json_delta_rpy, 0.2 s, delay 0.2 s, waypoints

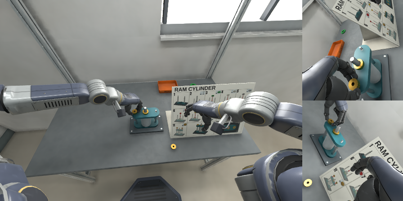R 347 -222 202, 0 0 -100, 86 50 0, 76, tips 14 1 124, 23 93 126, 6 93 126, -10 40 66, -22 39 59. L 453 51 154, 0 0 -100, -56 83 0, 20, tips 16 -31 124, 24 -65 125, 6 -67 125, -10 -43 56, -22 -41 51. Base. Head -5 50. Camera 108 -7 648, 64 -5 -77, -9 -100 0

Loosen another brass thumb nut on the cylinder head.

{"right": {"position": {"x": -0.1, "y": 0.5, "z": -0.2}, "thumb": {"thumb_x": 0.1, "thumb_y": 0.1, "thumb_z": 0.0}, "index": {"index_x": 0.0, "index_y": 0.2, "index_z": 0.0}, "middle": {"middle_x": 0.0, "middle_y": 0.2, "middle_z": 0.0}, "ring": {"ring_x": 0.0, "ring_y": 0.0, "ring_z": 0.1}, "little": {"little_x": 0.2, "little_y": 0.0, "little_z": 0.0}}, "left": {"position": {"x": 1.8, "y": -0.7, "z": -0.4}, "rotation": {"roll": -0.1, "pitch": 0.2, "yaw": 28.0}, "grip": 0.05, "thumb": {"thumb_x": 0.3, "thumb_y": -15.4, "thumb_z": -5.3}, "index": {"index_x": -1.0, "index_y": 5.2, "index_z": -2.2}, "middle": {"middle_x": -0.2, "middle_y": 7.6, "middle_z": -2.8}, "ring": {"ring_x": -0.1, "ring_y": -0.4, "ring_z": -0.2}, "little": {"little_x": 1.1, "little_y": 1.7, "little_z": 1.6}}, "base": {"forward": -0.1, "left": -0.2, "turn_left": 0.1}}
